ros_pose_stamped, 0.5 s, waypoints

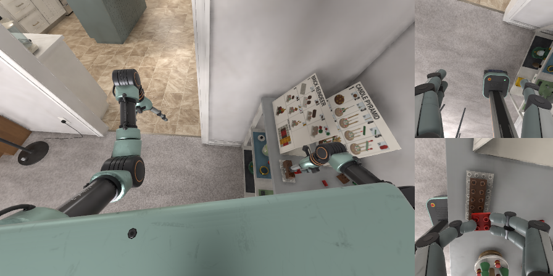R 302 -499 79, 0 0 -100, 0 -100 0, 20, tips 0 -20 129, 12 17 131, -12 17 131. L 577 227 247, 0 0 -100, 0 -100 0, 126, tips 0 75 145, 12 -74 147, -12 -74 147. Base. Camera 118 -8 832, 49 -5 -87, -10 -99 0
right_pose: {position: {x: 0.3022, y: -0.4986, z: 0.0794}, orientation: {x: 1.000, y: 0.002, z: -0.001, w: 0.001}}
right_gripper: {position: 0.0199}
right_thumb: {thumb_x: 0.0000, thumb_y: -0.0203, thumb_z: 0.1287}
right_index: {index_x: 0.0115, index_y: 0.0167, index_z: 0.1306}
right_middle: {middle_x: -0.0115, middle_y: 0.0168, middle_z: 0.1308}
left_pose: {position: {x: 0.5773, y: 0.2268, z: 0.2469}, orientation: {x: -1.000, y: -0.001, z: 0.001, w: 0.000}}
left_gripper: {position: 0.1261}
left_thumb: {thumb_x: 0.0000, thumb_y: 0.0751, thumb_z: 0.1454}
left_index: {index_x: 0.0115, index_y: -0.0741, index_z: 0.1465}
left_middle: {middle_x: -0.0115, middle_y: -0.0741, middle_z: 0.1465}
base: {forward: 0.0000, left: 0.0000, turn_left: 0.000}

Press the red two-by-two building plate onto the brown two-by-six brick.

right_pose: {position: {x: 0.3094, y: -0.4827, z: 0.0625}, orientation: {x: 0.997, y: -0.080, z: -0.002, w: 0.000}}
right_gripper: {position: 0.0053}
right_thumb: {thumb_x: 0.0000, thumb_y: -0.0113, thumb_z: 0.1247}
right_index: {index_x: 0.0115, index_y: 0.0087, index_z: 0.1266}
right_middle: {middle_x: -0.0115, middle_y: 0.0074, middle_z: 0.1262}
left_pose: {position: {x: 0.5773, y: 0.2269, z: 0.2468}, orientation: {x: -1.000, y: -0.001, z: 0.000, w: 0.000}}
